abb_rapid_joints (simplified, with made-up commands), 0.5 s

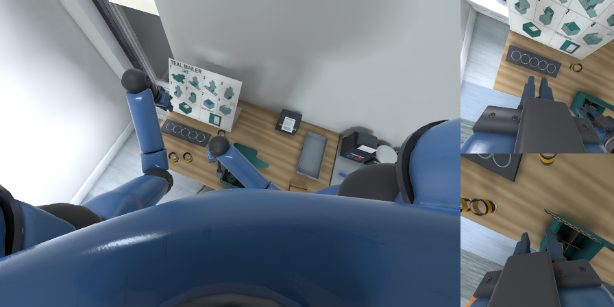R joints -40 -2 107 -3 -96 33, 375 16 921, 15 7 -99, 12 -99 -5, 35. L joints 2 20 108 7 -111 -18, 575 204 1083, 28 -10 -95, -33 -94 0, 14. Torso joints 796. Base. Camera 87 -7 1697, 37 -5 -93, -12 -99 0
T_ROB_R: MoveAbsJ [-39.8,-2.3,107.1,-2.7,-95.5,32.9], v10, fine, tool0;
T_ROB_R: g_MoveTo 34.5;
T_ROB_L: MoveAbsJ [1.5,19.9,107.8,6.8,-111.2,-17.6], v10, fine, tool0;
T_ROB_L: g_MoveTo 13.7;
Set_torso [796.5];
Set_base [0.0,0.0,0.0];

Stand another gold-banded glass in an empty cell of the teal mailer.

T_ROB_R: MoveAbsJ [-39.7,9.8,93.5,-5.5,-94.7,40.5], v200, fine, tool0;
Set_base [-0.2,0.0,0.0];
